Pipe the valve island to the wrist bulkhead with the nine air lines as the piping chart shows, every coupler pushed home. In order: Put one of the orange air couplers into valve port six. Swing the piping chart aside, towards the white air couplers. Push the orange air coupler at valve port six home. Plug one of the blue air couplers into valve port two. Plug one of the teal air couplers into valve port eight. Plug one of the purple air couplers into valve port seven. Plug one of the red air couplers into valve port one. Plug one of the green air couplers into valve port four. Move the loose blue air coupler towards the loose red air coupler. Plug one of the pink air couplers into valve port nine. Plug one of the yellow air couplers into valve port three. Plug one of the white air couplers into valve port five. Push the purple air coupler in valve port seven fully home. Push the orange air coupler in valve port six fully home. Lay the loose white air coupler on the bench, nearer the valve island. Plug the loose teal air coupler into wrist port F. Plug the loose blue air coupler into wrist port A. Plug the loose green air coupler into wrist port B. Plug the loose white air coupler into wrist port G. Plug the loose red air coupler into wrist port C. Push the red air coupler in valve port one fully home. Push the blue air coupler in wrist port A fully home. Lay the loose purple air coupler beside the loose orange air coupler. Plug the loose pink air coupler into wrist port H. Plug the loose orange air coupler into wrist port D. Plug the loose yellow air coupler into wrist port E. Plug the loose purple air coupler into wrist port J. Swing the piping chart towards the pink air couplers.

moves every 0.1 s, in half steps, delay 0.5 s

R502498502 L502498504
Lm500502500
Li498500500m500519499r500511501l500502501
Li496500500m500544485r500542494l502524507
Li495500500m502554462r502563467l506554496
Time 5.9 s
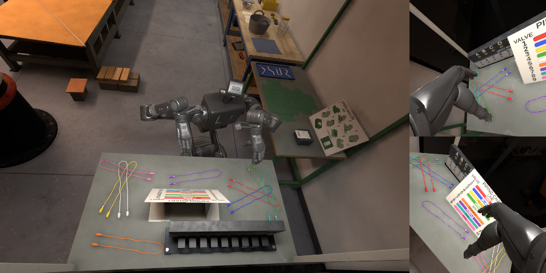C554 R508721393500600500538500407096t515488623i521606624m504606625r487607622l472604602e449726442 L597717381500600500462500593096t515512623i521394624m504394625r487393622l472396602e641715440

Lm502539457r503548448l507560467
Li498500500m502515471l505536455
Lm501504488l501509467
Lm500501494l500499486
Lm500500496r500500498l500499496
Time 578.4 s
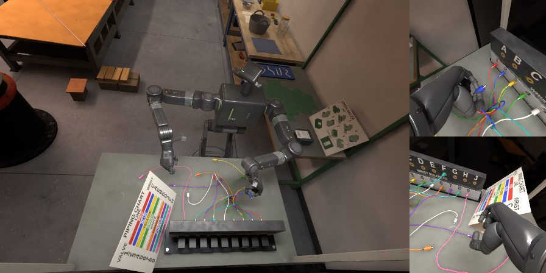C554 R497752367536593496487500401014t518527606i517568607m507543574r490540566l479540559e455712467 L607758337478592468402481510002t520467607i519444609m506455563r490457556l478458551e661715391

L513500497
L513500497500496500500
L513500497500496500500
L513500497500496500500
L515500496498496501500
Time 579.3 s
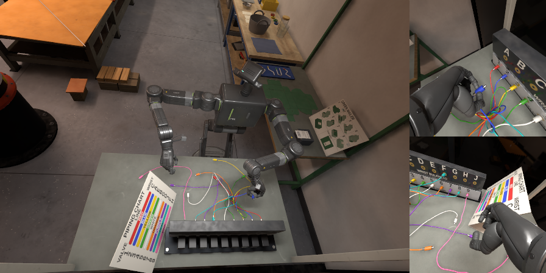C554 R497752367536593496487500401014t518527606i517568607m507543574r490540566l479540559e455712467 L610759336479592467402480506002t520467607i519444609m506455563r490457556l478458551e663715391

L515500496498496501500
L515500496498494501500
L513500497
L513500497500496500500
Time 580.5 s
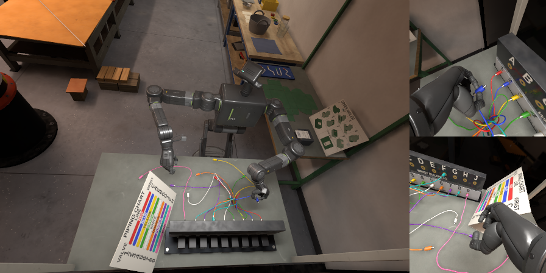C554 R497752367536593496487500401014t518527606i517568607m507543574r490540566l479540559e455712467 L617760332480592465402478498002t520467607i519444609m506455563r490457556l478458551e666717392

L513500497500496500500t500482489
L512500496500496500500
L513500494501496502500
L513500497500496503500
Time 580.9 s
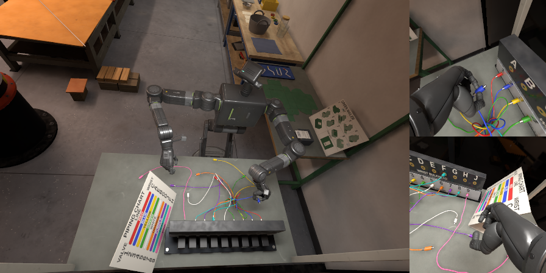C554 R497752367536593495487500401014t518527606i517568607m507543574r490540566l479540559e455712467 L619761331481592465403478495002t520467607i519444609m506455563r490457556l478458551e666716392

L516500497498496501500
L513500497500496500500
L513500497500496500500
L513500497500496500500
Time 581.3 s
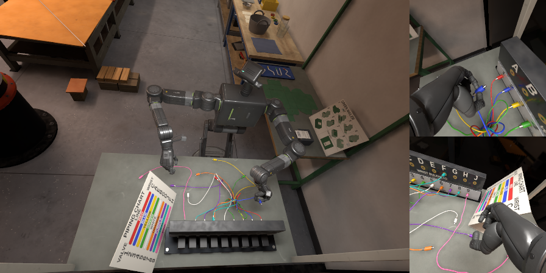C554 R497752367536593496487500401014t518527606i517568607m507543574r490540566l479540559e455712467 L621761330482591464403477492002t520467607i519444609m506455563r490457556l478458551e667717392

L513500497498496501500
L510500497
L507498499500498500500
hold
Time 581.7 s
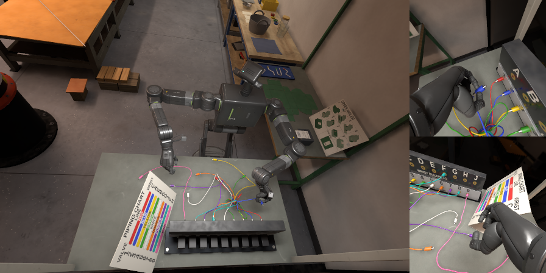C554 R497752367536593496487500401014t518527606i517568607m507543574r490540566l479540559e455712467 L623762329482591463403476489002t520467607i519444609m506455563r490457556l478458551e668717392

hold
hold
L504500492501504502500
L505502483504506502500
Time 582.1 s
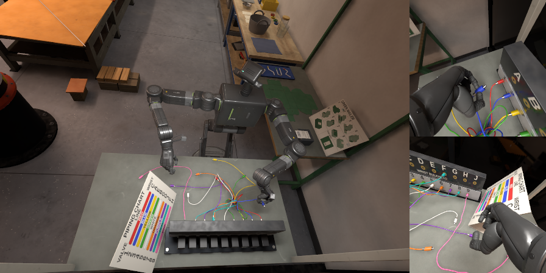C554 R497752367536593496487500401014t518527606i517568607m507543574r490540566l479540559e455712467 L625762328482591463404476487002t519467607i519444609m506455563r490457556l478458551e668717393

L506504472508510501500
L505506468510512502500
L505508465510514502500
L505506465510514502500
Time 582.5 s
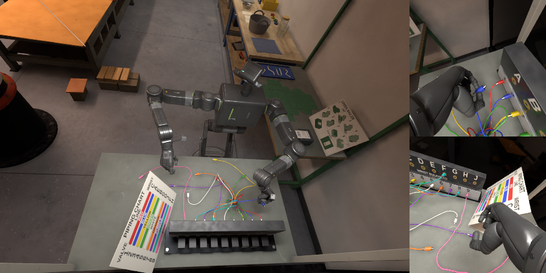C554 R497752367536593496487500401014t518527606i517568607m507543574r490540566l479540559e455712467 L625762328483591463404476486002t519467607i519444609m506455563r490457556l478458551e668717393

L507506464510514500500
L505506465510514500500
L503506472507512499500
L505502481504508499500
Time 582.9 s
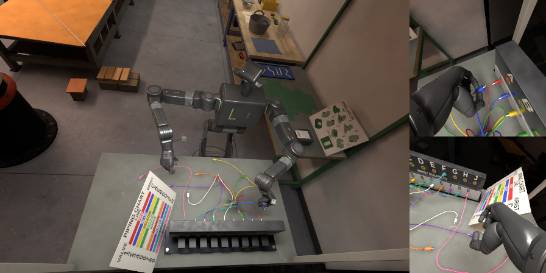C554 R497752367536593495487500401014t518527606i517568607m507543574r490540566l479540559e455712467 L626764323480593468403476490002t519467607i519444609m506455563r490457556l478458551e665717392

L505500491
L503498497t499482488i503516490
hold
hold
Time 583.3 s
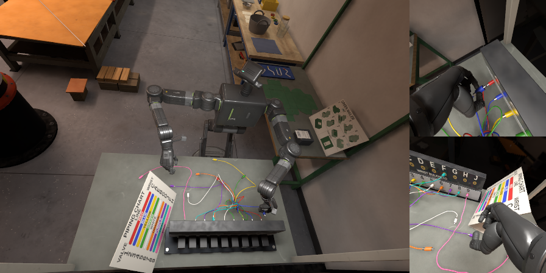C554 R497752367536593496487500401014t518527606i517568607m507543574r490540566l479540559e455712467 L626766316477595477403476498002t519467607i519444609m506455563r490457556l478458551e658716391

hold
L503496495
L503496488
L502494483
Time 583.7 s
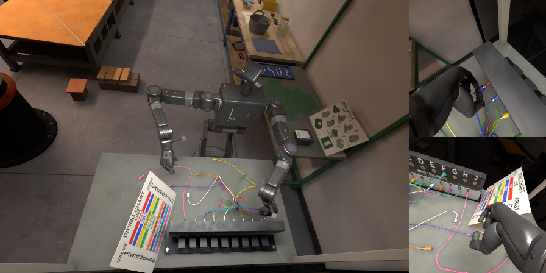C554 R497752367536593496487500401014t518527606i517568607m507543574r490540566l479540559e455712467 L626767313476595480403476501002t519466607i519444609m506455563r490457556l478458551e654716390

L502496486
L503496488
L504496489
L506494488
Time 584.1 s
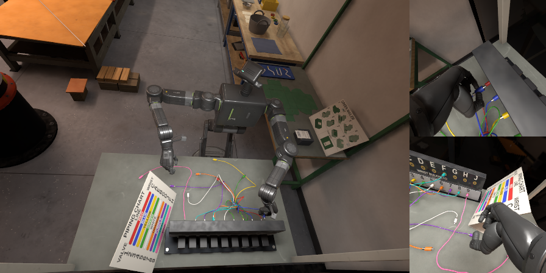C554 R497752367536593496487500401014t518527606i517568607m507543574r490540566l479540559e455712467 L626767313477595480403476501002t518466607i518444609m506455563r490457556l478458551e654716390

L506492488
L503492488
L503492488
L503492488
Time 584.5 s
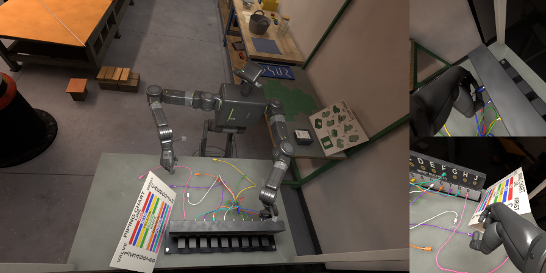C554 R497752367536593496487500401014t518527606i517568607m507543574r490540566l479540559e455712467 L626766309476595480403476501002t518466607i518444609m506455563r490457556l478458551e648715390

L506492488
L507496489
L508498491
L507500492t505484490i504517487
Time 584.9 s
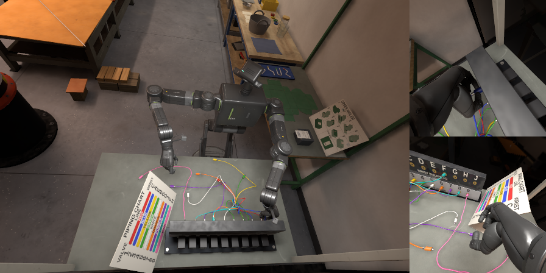C554 R497752367536593495487500401014t518527606i517568607m507543574r490540566l479540559e455712467 L627766308476595481403476500002t515466606i518443610m506455563r490457556l478458551e644714390

L504500492
hold
L504496492
hold
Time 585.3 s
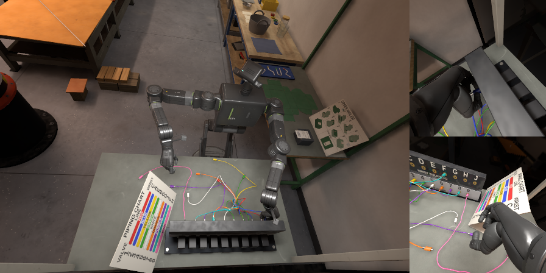C554 R497752368536593495487500401014t518527606i517568607m507543574r490540566l479540559e455712467 L627765307476595481403476500002t514465606i518443610m506455563r490457556l478458551e641714390

hold
hold
Lt506484490
hold
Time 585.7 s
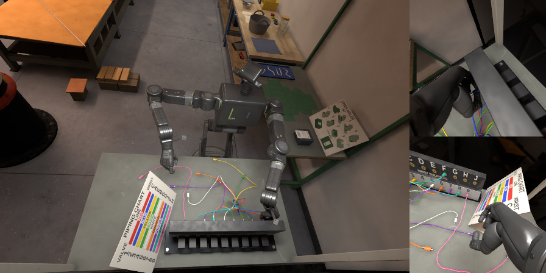C554 R497752368536593495487500401014t518527606i517568607m507543574r490540566l479540559e455712467 L627766307477595480403476500002t514465606i518443610m506455563r490457556l478458551e640714390

L505496491
L507494489
L505494491
L505494491
hold
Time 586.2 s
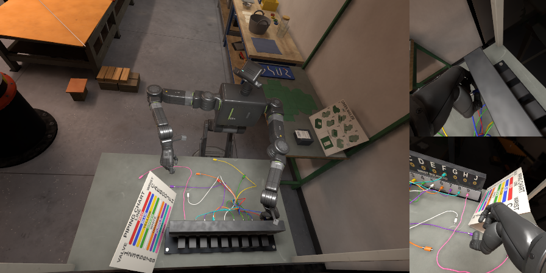C554 R497752368536593495487500401014t518527606i517568607m507543574r490540566l479540559e455712467 L627766306476595480403476500002t514465606i518443610m506455563r490457556l478458551e640714390

hold
L504496502498502501500
L503496513
L504498515
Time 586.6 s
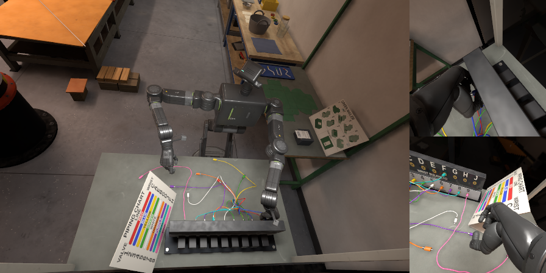C554 R497752368536593495487500401014t518527606i517568607m507543574r490540566l479540559e455712467 L627766306476595480403476500002t515466607i518443610m506455563r490457556l478458551e638714391

L503498513
hold
hold
hold
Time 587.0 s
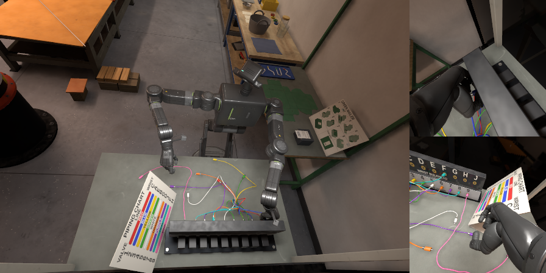C554 R497752367536593495487500401014t518527606i517568607m507543574r490540566l479540559e455712467 L627766306476595480403476501002t516466607i518443610m506455563r490457556l478458551e638714391

hold
L503496507t501486493i502513492
Lt500495498i501505498
L503496503t500501500i499500500
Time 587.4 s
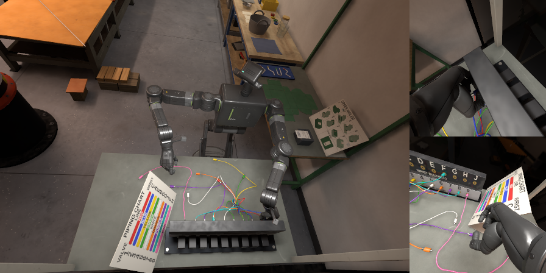C554 R497752367536593496487500401014t518527606i517568607m507543574r490540566l479540559e455712467 L626766306476595480403476501002t519466607i519444609m506455563r490457556l478458551e646714390

Lt499501499i498499499
L503496500t499502500i499497500
L503494503t500502499
L505490506t500505500i499493500m500501502r500501501l500501501
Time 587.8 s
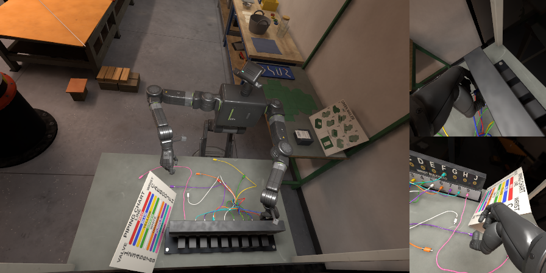C554 R497752367536593496487500401014t518527606i517568607m507543574r490540566l479540559e455712468 L627766307476595480403476501002t519466607i521444610m506455563r490457556l478458551e646714390

L506482511t499508501i499490499m500501505r500501502l501502504
L506468523500502500500t499504500i499493498m500500506r500502506e543482499
L507454541500506497500t499500499m500500506r500501504l501502505
L501450566500514490500m500500505r500503504l500500503
